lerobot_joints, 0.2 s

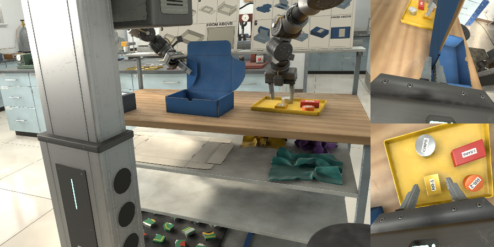R joints 74 35 -104 80 -47 -24 -52, 629 -288 53, 38 1 -93, 2 -100 0, 64. L joints 80 30 -116 71 -14 40 -120, 595 108 149, -6 -82 -56, -100 4 4, 6. Torso joints 837. Base. Camera -595 -582 331, 81 50 -29, 51 -86 -5
{"right_j1.pos": 73.6, "right_j2.pos": 34.8, "right_j3.pos": -103.9, "right_j4.pos": 79.7, "right_j5.pos": -47.2, "right_j6.pos": -23.6, "right_j7.pos": -51.6, "right_grip.pos": 58, "left_j1.pos": 79.7, "left_j2.pos": 30.2, "left_j3.pos": -116.2, "left_j4.pos": 71.4, "left_j5.pos": -14.0, "left_j6.pos": 40.3, "left_j7.pos": -120.4, "left_grip.pos": 6, "t1.pos": 836.9, "forward.pos": 0.0, "left.pos": 0.0, "turn_left.pos": 0.0}

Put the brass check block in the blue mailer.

{"right_j1.pos": 70.9, "right_j2.pos": 33.7, "right_j3.pos": -104.7, "right_j4.pos": 76.6, "right_j5.pos": -43.6, "right_j6.pos": -23.8, "right_j7.pos": -53.9, "right_grip.pos": 58, "left_j1.pos": 79.6, "left_j2.pos": 30.2, "left_j3.pos": -116.2, "left_j4.pos": 71.3, "left_j5.pos": -14.0, "left_j6.pos": 40.2, "left_j7.pos": -120.5, "left_grip.pos": 0, "t1.pos": 836.9, "forward.pos": 0.0, "left.pos": 0.0, "turn_left.pos": 0.0}
